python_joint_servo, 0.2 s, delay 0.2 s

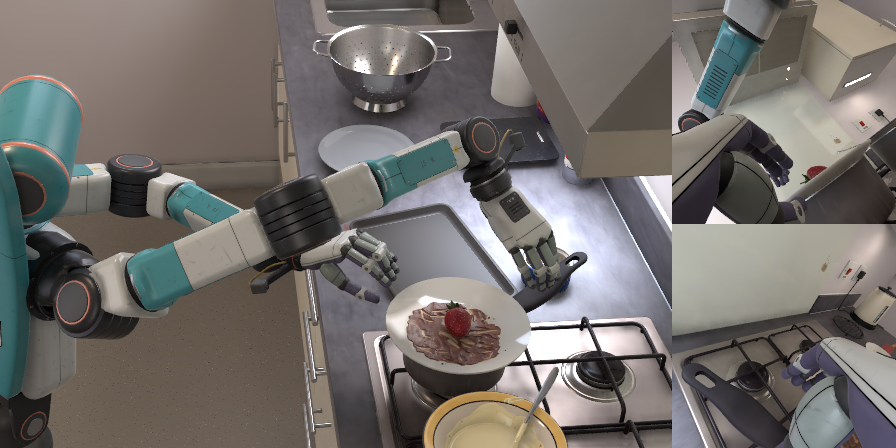R joints -28 134 18 61 92 -80 106, 567 -632 172, 23 -9 -97, -27 -96 2, 77, tips 15 2 121, 21 93 122, 4 94 122, -12 94 119, -28 92 103. L joints 85 -15 -86 81 -34 -17 108, 399 -460 134, 16 -89 -44, -8 43 -90, 31, tips 15 -25 122, 21 -71 123, 4 -71 123, -12 -71 120, -28 -74 108. Torso joints 286. Camera -716 -1234 1243, 64 49 -59, 63 -78 3
right.servo_j([-0.490, 2.337, 0.312, 1.066, 1.612, -1.402, 1.847])
right.gripper.move(0.077)
right.move_thumb(0.015, 0.002, 0.121)
right.move_index(0.021, 0.093, 0.122)
right.move_middle(0.004, 0.094, 0.122)
right.move_ring(-0.012, 0.094, 0.119)
right.move_little(-0.028, 0.092, 0.103)
left.servo_j([1.477, -0.269, -1.495, 1.422, -0.593, -0.288, 1.879])
left.gripper.move(0.031)
left.move_thumb(0.015, -0.025, 0.122)
left.move_index(0.021, -0.071, 0.123)
left.move_middle(0.004, -0.071, 0.123)
left.move_ring(-0.012, -0.071, 0.120)
left.move_little(-0.028, -0.074, 0.108)
torso.move(0.286)

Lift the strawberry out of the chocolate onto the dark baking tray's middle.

right.servo_j([-0.244, 2.237, 0.267, 1.269, 1.528, -1.384, 1.604])
right.gripper.move(0.076)
right.move_thumb(0.015, 0.002, 0.122)
right.move_middle(0.004, 0.094, 0.123)
right.move_little(-0.028, 0.094, 0.102)
left.servo_j([1.480, -0.269, -1.497, 1.424, -0.590, -0.292, 1.879])
left.gripper.move(0.032)
left.move_thumb(0.015, -0.024, 0.122)
left.move_middle(0.004, -0.072, 0.123)
left.move_little(-0.028, -0.074, 0.107)
